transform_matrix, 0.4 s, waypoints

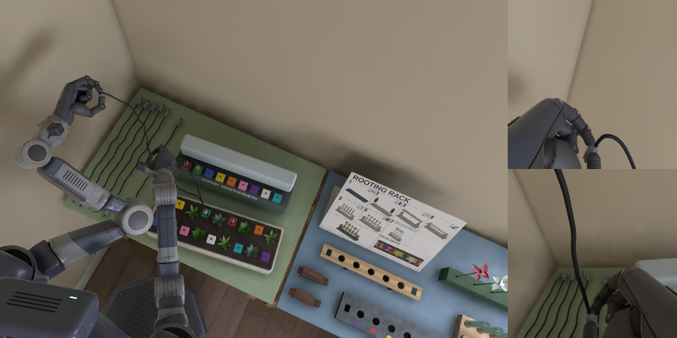R 575 180 198, 8 72 -68, 99 -11 0, 2, tips 18 34 106, 18 57 109, 7 44 64, -10 41 57, -22 41 52. L 571 245 570, 74 -49 -45, -66 -66 -37, 2, tips 17 -34 107, 18 -57 109, 6 -45 62, -10 -43 55, -22 -42 51. Base. Camera 200 -272 1477, 36 7 -93, 40 -91 8
right matrix: 0.073 0.994 0.077 0.575 0.681 -0.106 0.725 0.180 0.729 0.000 -0.685 0.198; gripper: 0.002; thumb: 0.018 0.034 0.106; index: 0.018 0.057 0.109; middle: 0.007 0.044 0.064; ring: -0.010 0.041 0.057; little: -0.022 0.041 0.052
left matrix: 0.117 -0.658 0.744 0.571 -0.568 -0.659 -0.493 0.245 0.814 -0.365 -0.451 0.570; gripper: 0.002; thumb: 0.017 -0.034 0.107; index: 0.018 -0.057 0.109; middle: 0.006 -0.045 0.062; ring: -0.010 -0.043 0.055; little: -0.022 -0.042 0.051
base: 0.000 0.000 0.000

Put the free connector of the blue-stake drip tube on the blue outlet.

right gripper: 0.000; thumb: 0.020 0.052 0.095; index: 0.022 0.039 0.096; middle: 0.007 0.045 0.063; ring: -0.010 0.042 0.056; little: -0.021 0.041 0.052
left matrix: 0.182 -0.667 0.722 0.560 -0.527 -0.687 -0.501 0.244 0.830 -0.290 -0.477 0.503; gripper: 0.000; thumb: 0.018 -0.044 0.102; index: 0.020 -0.047 0.103; middle: 0.006 -0.045 0.063; ring: -0.011 -0.044 0.055
